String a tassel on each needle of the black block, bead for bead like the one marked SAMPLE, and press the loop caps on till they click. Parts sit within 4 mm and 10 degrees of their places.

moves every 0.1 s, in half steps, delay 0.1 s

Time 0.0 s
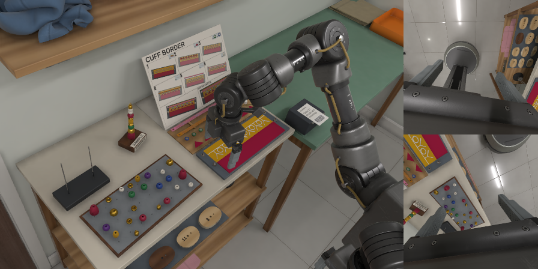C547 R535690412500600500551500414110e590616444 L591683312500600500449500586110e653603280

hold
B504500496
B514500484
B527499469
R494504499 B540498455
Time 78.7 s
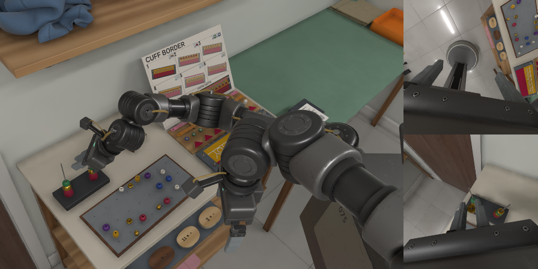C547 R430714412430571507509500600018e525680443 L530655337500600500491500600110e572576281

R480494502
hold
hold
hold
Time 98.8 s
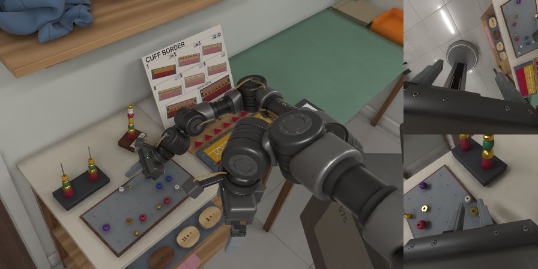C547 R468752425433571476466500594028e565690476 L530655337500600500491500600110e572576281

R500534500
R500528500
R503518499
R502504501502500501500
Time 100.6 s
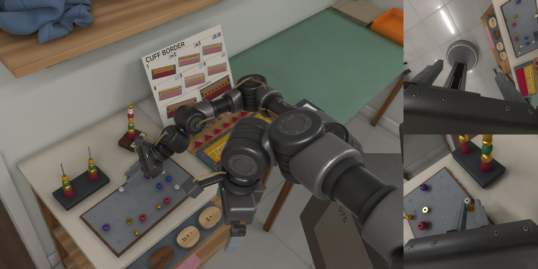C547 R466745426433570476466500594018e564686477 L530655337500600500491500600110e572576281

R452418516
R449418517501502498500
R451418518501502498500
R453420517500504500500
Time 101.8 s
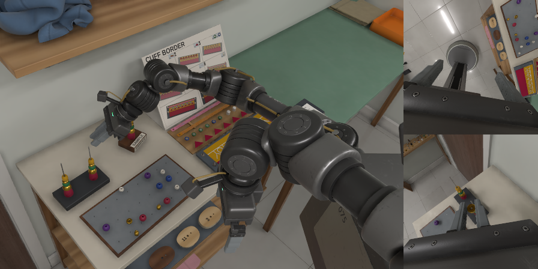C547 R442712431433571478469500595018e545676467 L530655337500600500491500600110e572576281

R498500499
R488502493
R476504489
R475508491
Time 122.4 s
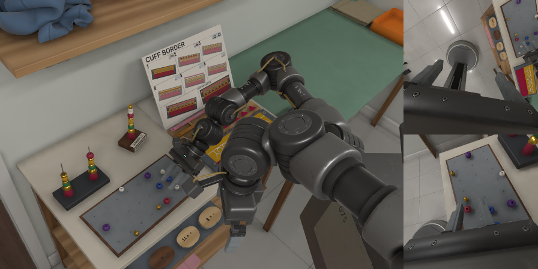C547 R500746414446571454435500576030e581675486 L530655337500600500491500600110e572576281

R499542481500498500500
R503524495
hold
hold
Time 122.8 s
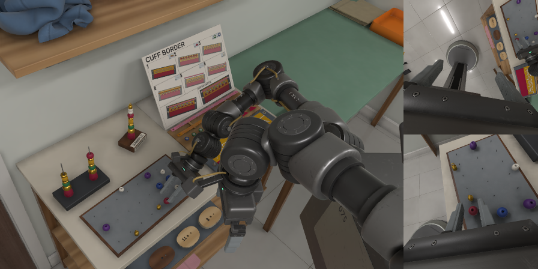C547 R500752411447571453434500575030e579679484 L530655337500600500491500600110e572576281

R498498499
R498502499
R500514500
R500526500
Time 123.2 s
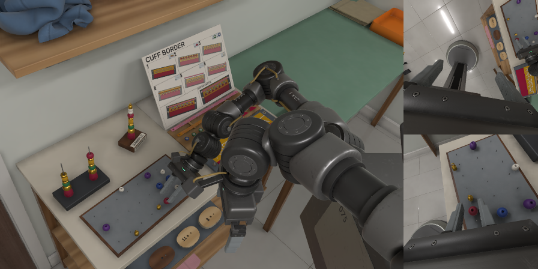C547 R500753411447571453434500575030e579680484 L530655337500600500491500600110e572576281

R500530500
R500526500
R503516499
hold
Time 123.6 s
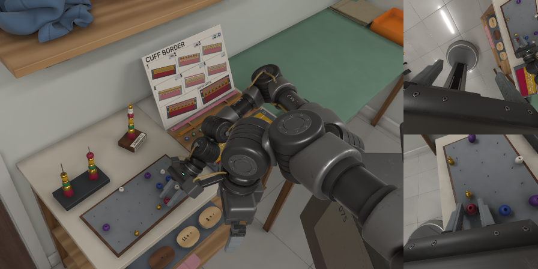C547 R500758411447571453434500575030e578683483 L530655337500600500491500600110e572576281

R500500500
R500500500500500500487
hold
hold
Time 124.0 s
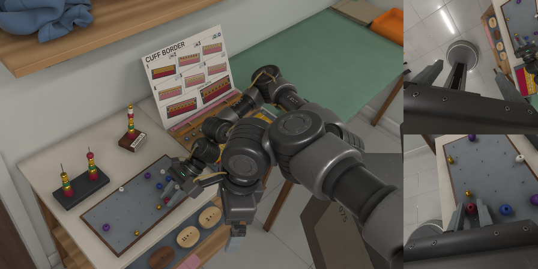C547 R500758411447571453434500575022e578683483 L530655337500600500491500600110e572576281

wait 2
R502498501500500500494
hold
R500500500
hold
R500498500
R500484500
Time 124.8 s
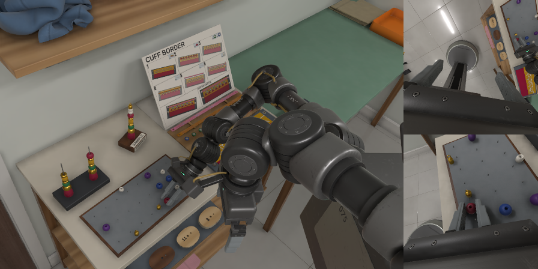C547 R500758411447571453434500575021e579683483 L530655337500600500491500600110e572576281

R498464499
R487442499500504500500
R470426499500510500500
R446432497500518500500
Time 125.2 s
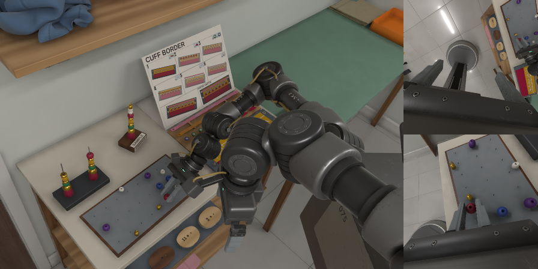C547 R498749411446571454436500577021e578678484 L530655337500600500491500600110e572576281

R423444497500526500500
R411454498500530500500
R409456501501532498500
R410456499501532498500
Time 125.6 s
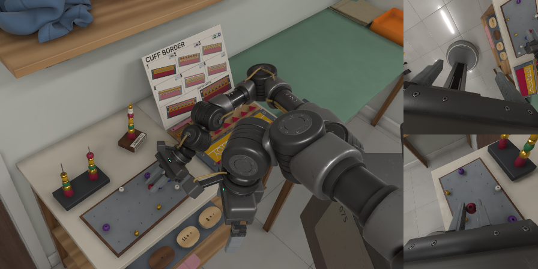C547 R482737411438570465452501588021e566683479 L530655337500600500491500600110e572576281

R413456499502530501500
R413456499502530501500
R412454500500532500500
R412454500500532500500
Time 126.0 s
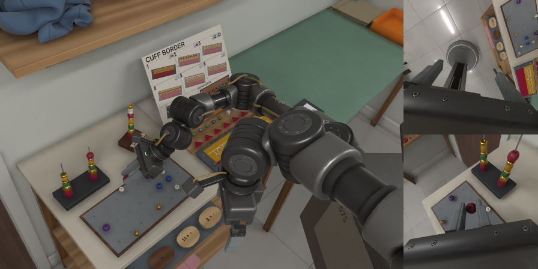C547 R463728411432571480473501596021e550685469 L530655337500600500491500600110e572576281

R410456499502532501500
R411456498502532501500
R411456498502530501500
R415462500503526499500
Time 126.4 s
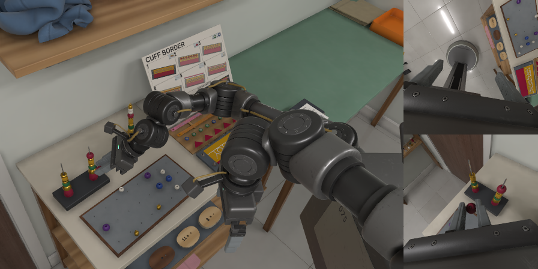C547 R444718411429571496496501600021e533681455 L530655337500600500491500600110e572576281

R421468501501522498500
R438480504500514500500
R459490504501506503500
R479498504
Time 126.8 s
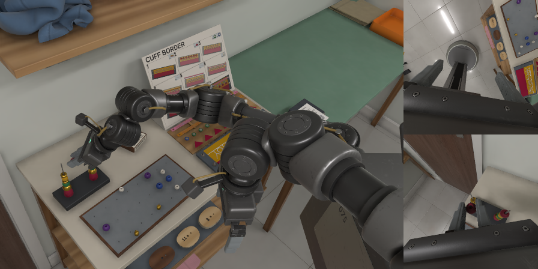C547 R428712412430571506509500600021e524677444 L530655337500600500491500600110e572576281

hold
R500500500500500500500
hold
hold
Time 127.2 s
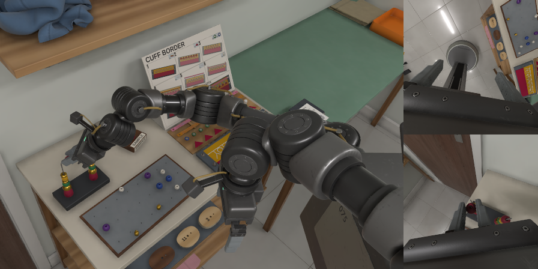C547 R427712412429571507510500600021e524677444 L530655337500600500491500600110e572576281

R487502499
R474504501
R469506501
R474510501
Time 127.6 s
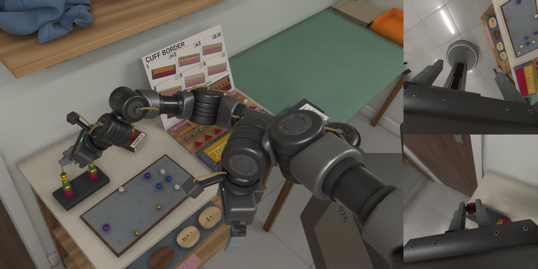C547 R423713412430571507510500600021e522676441 L530655337500600500491500600110e572576281

R486514501
R496518500
R501528503
R502540501
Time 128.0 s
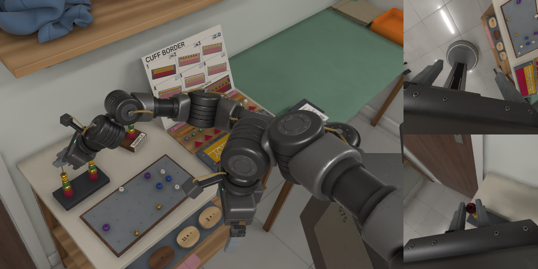C547 R420716413430571507510500600021e522678440 L530655337500600500491500600110e572576281

R500548500
R500546500
R501536498
R501522498500500500510
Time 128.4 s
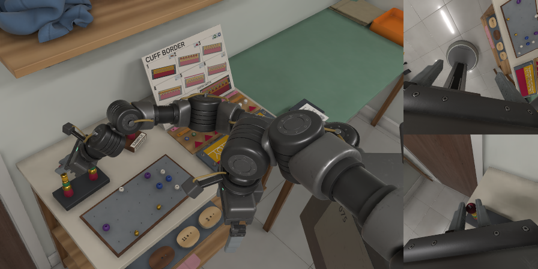C547 R420726413430571507509500600021e524682441 L530655337500600500491500600110e572576281

R500510500500500500509
hold
hold
hold
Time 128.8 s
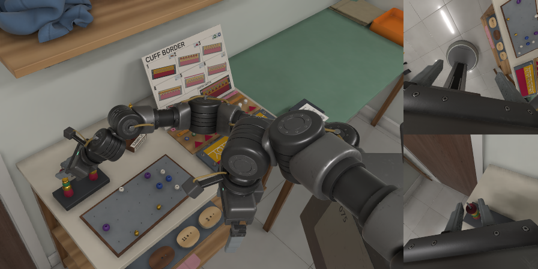C547 R420728413430571507510500600030e524683440 L530655337500600500491500600110e572576281

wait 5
R517496498
R536490498500500500495
R560480500500496500500
R577472503500492500500
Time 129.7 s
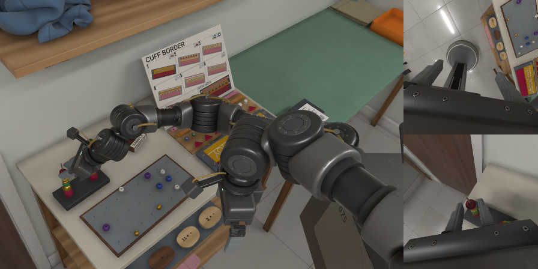C547 R425726412430571506509500600029e527684446 L530655337500600500491500600110e572576281

R581476512500484500500
R577490519500476500500
R570526522499474497500
R565562519499476497500
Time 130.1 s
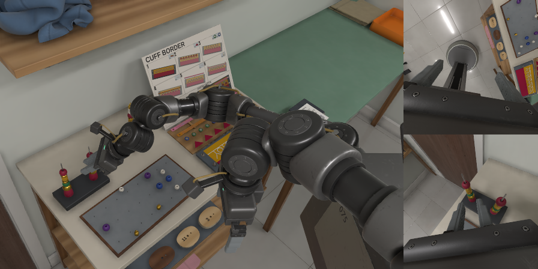C547 R442723415429570497496500600025e539684460 L530655337500600500491500600110e572576281

R562580517500476500500
R561580519500476500500
R556576518500478500500
R551576515500482500500
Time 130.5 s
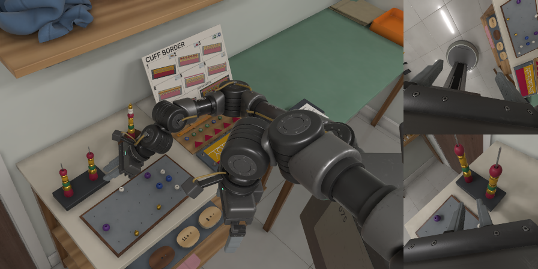C547 R455739419431571485479500598025e553689470 L530655337500600500491500600110e572576281

R532562509498488499500
R516546504
R503522502
hold
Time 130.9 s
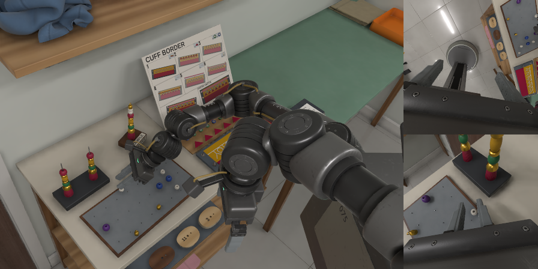C547 R461752421433571480472500596025e558692472 L530655337500600500491500600110e572576281

hold
hold
R500500500
R500504500
